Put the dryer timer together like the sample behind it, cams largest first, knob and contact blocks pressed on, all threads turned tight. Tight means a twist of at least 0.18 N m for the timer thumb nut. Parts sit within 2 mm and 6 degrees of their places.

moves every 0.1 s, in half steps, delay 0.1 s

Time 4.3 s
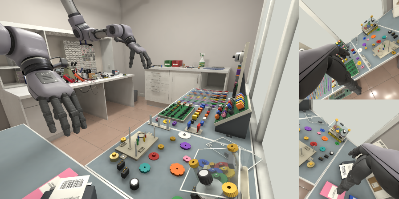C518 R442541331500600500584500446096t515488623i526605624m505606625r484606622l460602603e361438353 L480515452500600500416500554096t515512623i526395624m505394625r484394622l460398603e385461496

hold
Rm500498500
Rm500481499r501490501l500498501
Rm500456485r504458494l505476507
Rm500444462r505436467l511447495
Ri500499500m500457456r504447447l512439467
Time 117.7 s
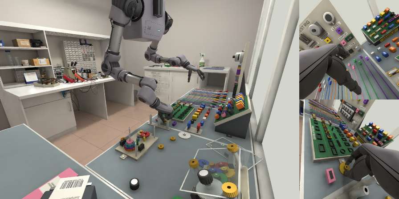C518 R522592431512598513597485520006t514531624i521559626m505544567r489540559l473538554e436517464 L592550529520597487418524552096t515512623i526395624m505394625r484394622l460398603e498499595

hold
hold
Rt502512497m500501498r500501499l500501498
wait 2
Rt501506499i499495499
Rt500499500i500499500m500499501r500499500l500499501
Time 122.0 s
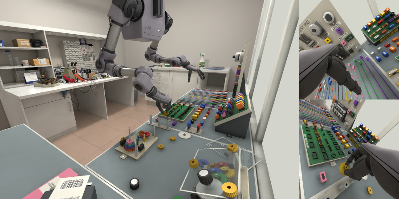C518 R516573423512599510599488504001t514535624i521557625m505545563r488543556l472540551e424512462 L592550529520597487418524552096t515512623i526395624m505394625r484394622l460398603e498499595

R459450435497536506500
R459462437497534506500
R464474442497532504500
R472486453498526502500
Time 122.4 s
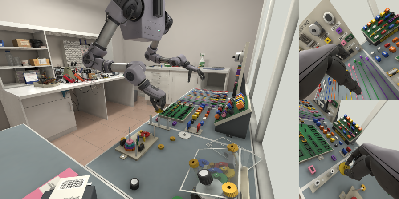C518 R507564409509599505597492479001t514535624i521557625m505545563r488543556l472540551e411504452 L592550528520597487418524552096t515512623i526395624m505394625r484394622l460398603e498499596

R472498457499524504500
R469506452499526504500
R465518446499530504500
R460532439499536506500
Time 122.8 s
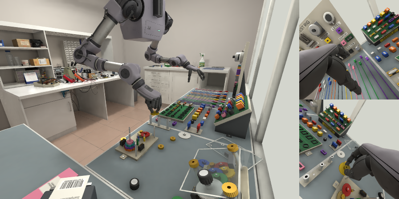C518 R502565400508600504593494463001t514535624i521557625m505545563r488543556l472540551e407500445 L592550529520597487418524552096t515512623i526395624m505394625r484394622l460398603e498499595

R459540437501536506500
R462544438501534506500
R467540448499530506500
R475532461499524504500
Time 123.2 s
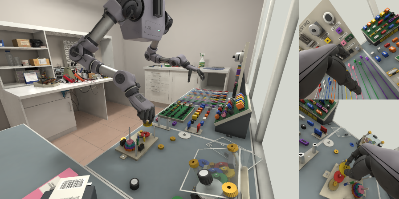C518 R492574385504600503579498439001t514535624i521557625m505545563r488543556l472540551e406498438 L592550528520597487418524552096t515512623i526395624m505394625r484394622l460398603e498499595

R483526474499516504500
R490524485498508502500
R497518494t503507498
hold
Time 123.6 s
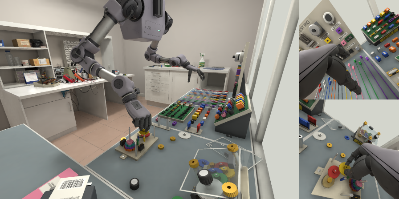C518 R490579381503600502574499433001t514535624i521557625m505545563r488543556l472540551e407500438 L592550528520597487418524552096t515512623i526395624m505394625r484394622l460398603e498499595

hold
hold
hold
hold
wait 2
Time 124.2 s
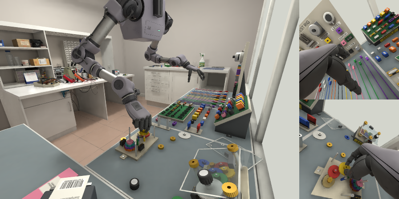C518 R490579381503600502574499433002t515535624i521557625m505545563r488543556l472540551e408500439 L592550529520597487418524552096t515512623i526395624m505394625r484394622l460398603e498499595

R500502500502500500500
R500504498504500499500
R499506496506500499500
R500506498
R500506500
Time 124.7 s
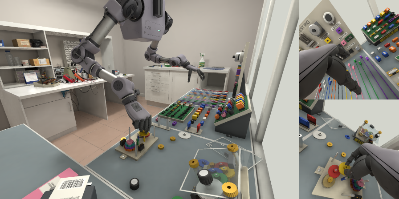C518 R490580381503600505574501433002t515535624i521557625m505545563r488543556l472540551e408500437 L592550528520597487418524552096t515512623i526395624m505394625r484394622l460398603e498499595

R502508502
R502510500
R500512500
R500512500
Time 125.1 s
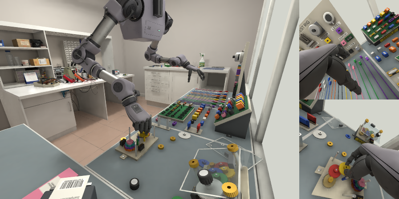C518 R490582381503600505574501433002t515535624i521557625m505545563r488543556l472540551e409502438 L592550529520597487418524552096t515512623i526395624m505394625r484394622l460398603e498499595

R500512500
R500508500t501504499i500496499
Rt501500500i500500501
Rt500499500i500501500
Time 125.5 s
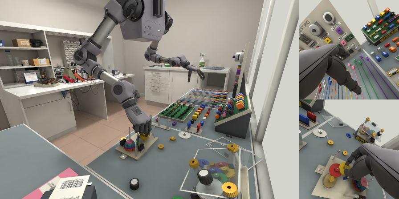C518 R490584381503600505574501433002t515535624i521558625m505545563r488543556l472540551e410503439 L592550529520597487418524552096t515512623i526395624m505394625r484394622l460398603e498499595

Rt500499500
Rt500499500i500501499
Rt500499500
Rt500498500i500502500
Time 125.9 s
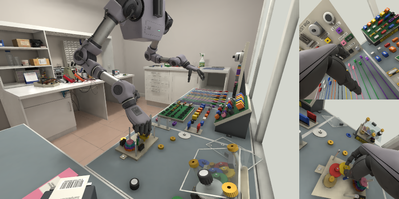C518 R490584381503600505574501433004t515533624i522559625m505545563r488543556l472540551e410503439 L592550529520597487418524552096t515512623i526395624m505394625r484394622l460398603e498499595

hold
Rt500498500i500502500m500499504r500499504l500499503
Rt500498500i500502500m500498507r500498506l500499504
Rm500499508r500497507l500499504
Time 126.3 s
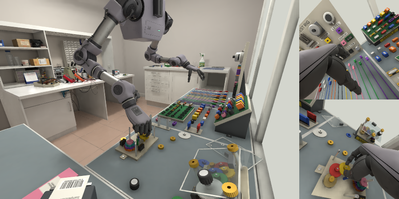C518 R490584381503600505574501433007t515531624i522561625m505544565r488542558l472539552e410503439 L592550529520597487418524552096t515512623i526395624m505394625r484394622l460398603e498499595

Rm500500507r500499505l500499505
Ri500501500m500500505r500500504l500499504
R502492500r500500503l500499504
R506480497i500501501
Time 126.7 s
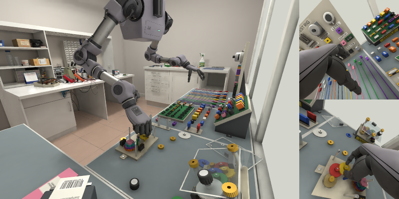C518 R490584381503600505574501433008t515530624i522563625m505544573r489540564l473538557e410503439 L592550529520597487418524552096t515512623i526395624m505394625r484394622l460398603e498499595

R513474492498506500500
R523476487498516500500
R538482483500524500500i500499500
R555482475498530500500t500504499i499494498
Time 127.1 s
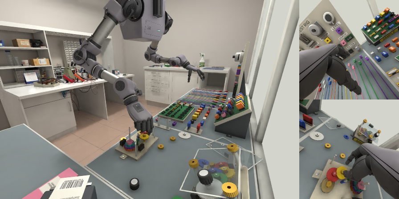C518 R493579379503600504569501427009t515530624i522564626m505543574r489540566l473538559e413505439 L592550529520597487418524552096t515512623i526395624m505394625r484394622l460398603e498499595

R566482467496536501500t500500501i500498500
R568484467496538501500t500501500i500497499
R566486467498538502500t500504499i499495499m500500499r500500499l500500499
R564490467498538502500t500501500i500501500m500500501r500500501l500500501
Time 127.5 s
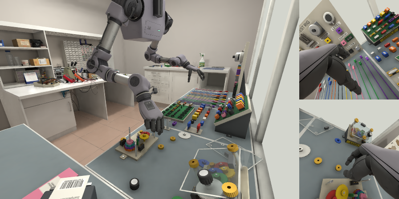C518 R507576372504600501547499412006t515531624i522560625m505543574r489540566l473538559e433517443 L592550529520597487418524552096t515512623i526395624m505394625r484394622l460398603e497499595

R564494465496536501500t500499501
R566498467496536501500m500500501r500500501l500500501
R568504467496538502500
R568508467496538502500
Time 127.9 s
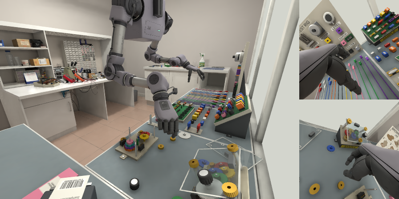C518 R521575365503600499520498402006t515531625i522561625m505543574r489540566l473538560e456523442 L592550529520597487418524552096t515512623i526395624m505394625r484394622l460398603e497499595

R568512465498538502500
R566518465498536502500
R566518465496536502500
R564520467496536502500
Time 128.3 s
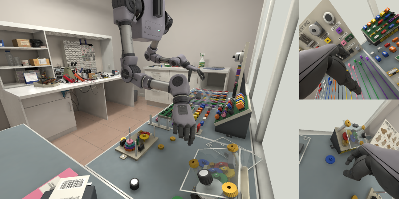C518 R536578357501600497492497400007t515531625i522561625m505543574r489540566l473538560e479522437 L592550528520597487418524552096t515512623i526395624m505394625r484394622l460398603e497499595

R559518472498532502500
R544512478498524500500
R526508486498516500500
hold
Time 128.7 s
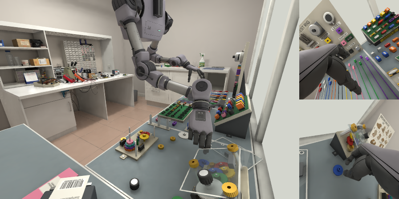C518 R547581351499600495471495404007t515531625i522561625m505543574r489540566l473538560e495517430 L592550528520597487418524552096t515512623i526395624m505394625r484394622l460398603e498499595

hold
hold
hold
hold
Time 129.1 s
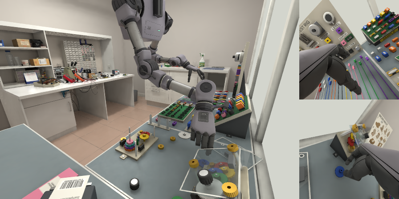C518 R548581351498600495470495405007t515531625i522561625m505543574r489540566l473538560e495517430 L592550529520597487418524552096t515512623i526395624m505394625r484394622l460398603e498499595

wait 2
R498522496
R497542494
R498542496
R498534498
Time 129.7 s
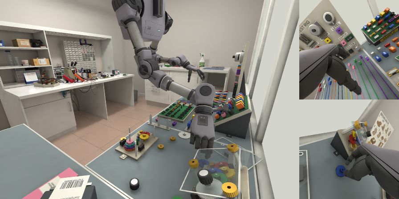C518 R547587350498600495470495405007t515531625i522561625m505543574r489540566l473538560e497516428 L592550529520597487418524552096t515512623i526395624m505394625r484394622l460398603e498499595

R498528498
R498522500
R500510500
hold
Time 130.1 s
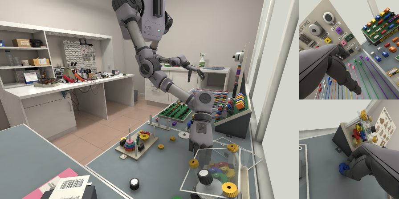C518 R547592350498600495470494405006t515531625i522561625m505543574r489540566l473538560e498515427 L592550529520597487418524552096t515512623i526395624m505394625r484394622l460398603e498499595

Rt500504499i500499500
Rt500507499i499496500
hold
Rt500504500i500501500
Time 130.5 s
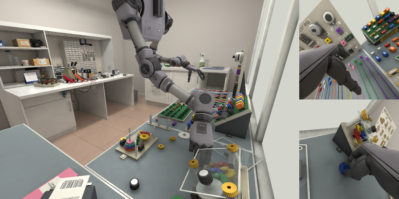C518 R547592350499600495470495405002t515535624i522560626m505543574r489540566l473538560e498515427 L592550529520597487418524552096t515512623i526395624m505394625r484394622l460398603e498499595

Rt501500500i500497499
Rt501505499i499493498m500500498r500500498l500500498
Rt501508497i499488496m500500497r500500497
Rm500500497l500500497
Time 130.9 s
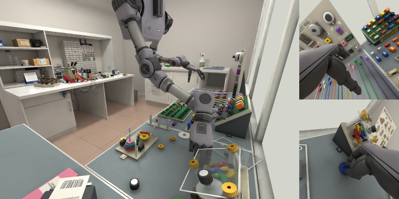C518 R547592350498600495470495405000t515536624i521559625m505543573r489540565l473538559e498515427 L592550528520597487418524552096t515512623i526395624m505394625r484394622l460398603e498499595

Rt501509497m500500497r500500497
Rt502509497m500500497r500500497l500500498
Rm500500497l500500498
Rm500500497r500500497l500500498
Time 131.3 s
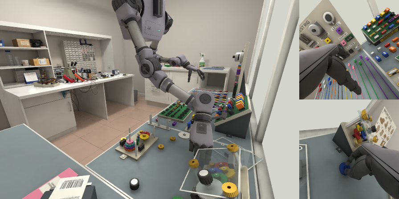C518 R547592350498600495470495405000t514536624i521558625m505543569r489540561l473538556e498515427 L592550528520597487418524552096t515512623i526395624m505394625r484394622l460398603e498499595

hold
Rm500500497r500501497l500501498
R496488502
R491476505t503509498m500500497r500501498l500501498
R479474511500496500500
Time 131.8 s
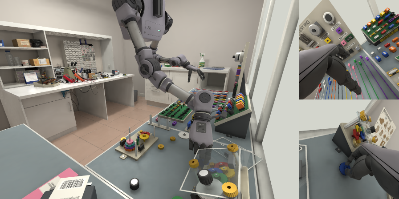C518 R546590351498600495470495405000t514536624i521558625m505543565r488541558l473539553e496517428 L592550529520597487418524552096t515512623i526395624m505394625r484394622l460398603e498499595

R466476517500492500500m500501498r500501498l500501498
R447472525500490500500
R434468533500488500500
R422466538500484502500
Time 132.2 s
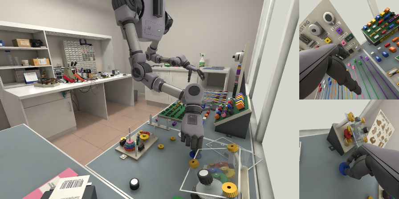C518 R536583356499600495477495403000t514536624i521558625m505544563r488542556l472540551e481522436 L592550529520597487418524552096t515512623i526395624m505394625r484394622l460398603e498499595

R417464541500484502500
R413466544500484500500
R411472546500482500500
R411482544500482500500
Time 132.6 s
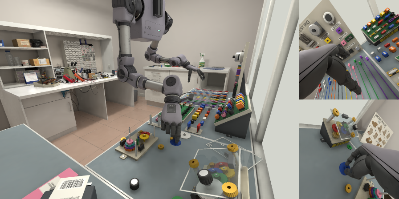C518 R520577364499600494488494401000t514536624i521558625m505544563r488542556l472540551e464524444 L592550529520597487418524552096t515512623i526395624m505394625r484394622l460398603e498499595

R409488544500482500500
R409494546500482500500
R411500546500484500500
R417504541500484500500
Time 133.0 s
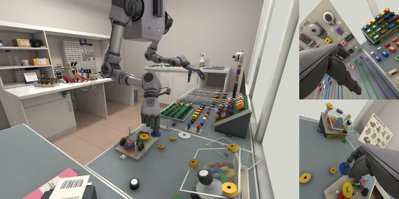C518 R500575374500600494501494400000t514536624i521558625m505544563r488542556l472540551e440520452 L592550529520597487418524552096t515512623i526395624m505394625r484394622l460398603e498499596

R426506536500486500500
R441506530500488500500
R456506522500490500500
R475512511
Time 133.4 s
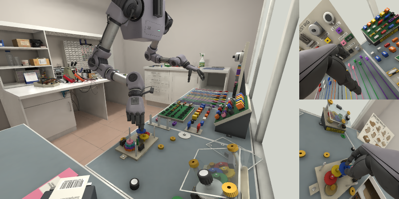C518 R484576382501600494512494401000t514536624i521558625m505544563r488542556l472540551e417508457 L592550529520597487418524552096t515512623i526395624m505394625r484394622l460398603e498499595

R489516506
R497512504502500500500
R498504502
Ri499491497m500501499r500501500l500501499
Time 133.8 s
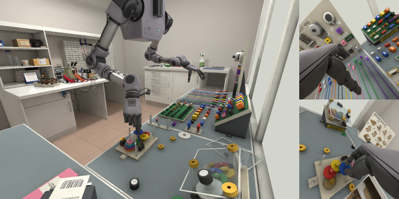C518 R483578383501600495513495401000t514536624i521558625m505544563r488542556l472540551e416507457 L592550529520597487418524552096t515512623i526395624m505394625r484394622l460398603e498499595

hold
Rt504510496
hold
hold
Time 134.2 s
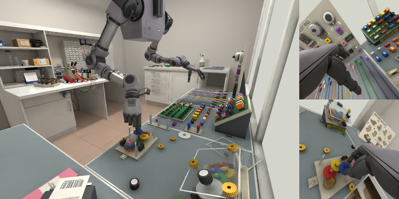C518 R483578383501600495513495401000t515537624i521559625m505545562r488543556l472541550e416507457 L592550529520597487418524552096t515512623i526395624m505394625r484394622l460398603e498499595

R500502498500500502500
R502504498503500506500
R502504498505500505500
R502506500
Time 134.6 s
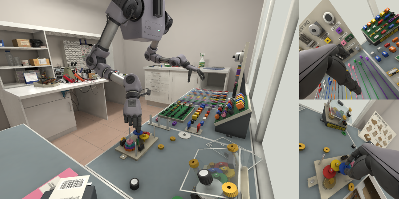C518 R483579383498600496513496401000t515537623i521559625m505545562r488543556l472541550e417508456 L592550529520597487418524552096t515512623i526395624m505394625r484394622l460398603e498499595

R500508500
R500510500
R500510500
R500510500
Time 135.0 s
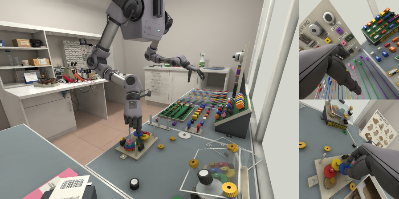C518 R483581382498600497513497401000t515537623i521559625m505545562r488543556l472541550e419509456 L592550529520597487418524552096t515512623i526395624m505394625r484394622l460398603e498499595

R500510500t502509498
R500510500
R500508500t501505499i499495499
R500504500t500500499i500501500
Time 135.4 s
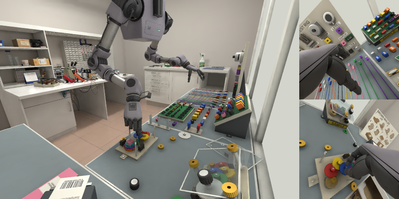C518 R483583383498600497513497401001t514536624i521559625m505545562r488543556l472541550e419510456 L592550529520597487418524552096t515512623i526395624m505394625r484394622l460398603e498499595

hold
Rt501499500
Rt501499500i500501500
hold
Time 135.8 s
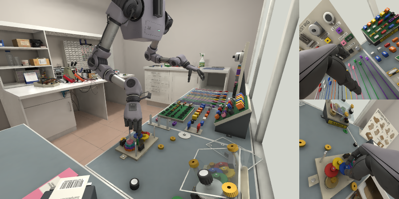C518 R483583383498600497513497401003t515534624i522560626m505545562r488543556l472541550e419510456 L592550529520597487418524552096t515512623i526395624m505394625r484394622l460398603e498499595

hold
hold
hold
Rt500499500i500501500
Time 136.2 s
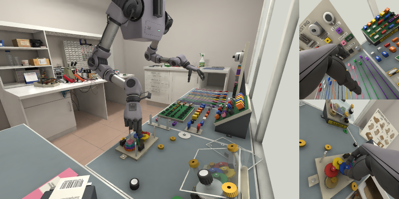C518 R483583383498600497513497401004t515534624i522561626m505545562r488543556l472541550e419510456 L592550529520597487418524552096t515512623i526395624m505394625r484394622l460398603e498499595

hold
Rt500498500m500500501r500500501l500499501
Rt500498500i500501500m500499505r500499505l500499504
Rt500497501m500498507
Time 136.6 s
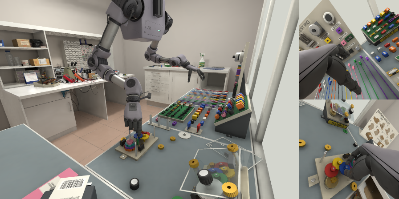C518 R483583383498600497513497401006t515533624i522562626m505545564r488542557l472540552e419510456 L592550529520597487418524552096t515512623i526395624m505394625r484394622l460398603e498499595

Rm500498507r500499505l500499504
Rm500499507r500499505l500499504
Rm500500505r500499505l500499504
Rr500499504l500499504
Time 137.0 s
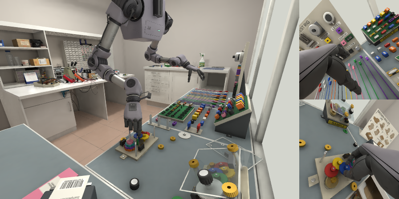C518 R483583383498600497513497401008t515530625i522563626m505543572r489541563l473539556e419510456 L592550529520597487418524552096t515512623i526395624m505394625r484394622l460398603e498499595

R500496500
R502480498l500499501
R503464494t500501500i500499500
R507466479500504498500
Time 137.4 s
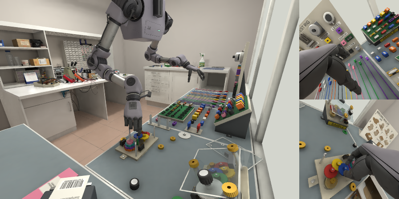C518 R483579382498600497513497401008t515530625i522562626m505543574r489540566l473538559e418509455 L592550529520597487418524552096t515512623i526395624m505394625r484394622l460398603e498499595

R513478464501506494500
R525494440500508488500
R532504421502512486500
R535508413502514484500
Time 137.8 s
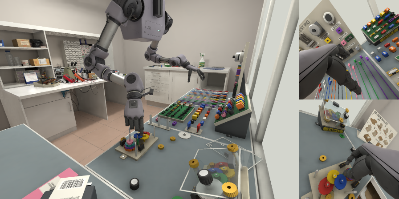C518 R488577370505600498506497400007t515531625i522562626m505543574r489540566l473538559e420510443 L592550529520597487418524552096t515512623i526395624m505394625r484394622l460398603e498499595

R537508411502514484500
R535508411502512484500
R537508411502514484500
R537510411502514484500
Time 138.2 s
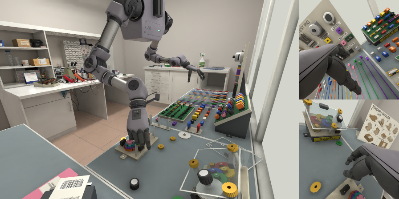C518 R496579350518598499496499400006t515531625i522562626m505543574r489540566l473537559e428513428 L592550528520597487418524552096t515512623i526395624m505394625r484394622l460398603e498499595

R539510410502514484500
R537508411502514484500
R537510411502514484500
R535510411502512484500
